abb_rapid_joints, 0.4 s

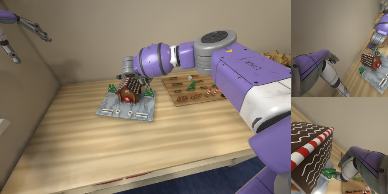R joints 117 31 -112 80 53 -88 87, 605 -260 104, -18 -32 -93, 80 -60 5, 11, tips 15 29 124, 15 65 126, 6 43 73, -10 41 66. L joints 106 33 -39 70 82 -80 -21, 650 151 374, 17 -20 -97, -63 74 -26, 96, tips 15 12 123, 21 -106 124, 4 -106 125, -13 -107 122. Torso joints 429. Base. Camera 161 -34 513, 64 -30 -71, -43 -91 0
T_ROB_R: MoveAbsJ [117.3,30.8,-112.2,80.5,53.4,-88.0,87.2], vmax, fine, tool0;
T_ROB_R: g_MoveTo 10.7;
T_ROB_R: Set_thumb [15.0,28.6,124.4];
T_ROB_R: Set_index [15.4,65.1,125.7];
T_ROB_R: Set_middle [6.5,43.5,72.7];
T_ROB_R: Set_ring [-10.3,40.6,65.8];
T_ROB_L: MoveAbsJ [106.4,32.7,-38.9,69.9,82.2,-79.9,-20.7], vmax, fine, tool0;
T_ROB_L: g_MoveTo 96.0;
T_ROB_L: Set_thumb [15.1,12.0,123.1];
T_ROB_L: Set_index [21.1,-105.7,124.2];
T_ROB_L: Set_middle [4.0,-106.2,125.3];
T_ROB_L: Set_ring [-12.5,-106.8,121.6];
Set_torso [428.8];
Set_base [0.0,0.0,0.0];

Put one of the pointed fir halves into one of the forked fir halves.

T_ROB_R: MoveAbsJ [123.4,43.3,-117.0,89.1,50.6,-83.8,77.2], vmax, fine, tool0;
T_ROB_R: g_MoveTo 12.6;
T_ROB_R: Set_thumb [15.6,26.9,124.3];
T_ROB_R: Set_index [15.3,66.3,125.8];
T_ROB_R: Set_middle [6.4,43.5,73.6];
T_ROB_R: Set_ring [-10.3,40.6,65.9];
Set_base [0.0,-0.1,0.0];
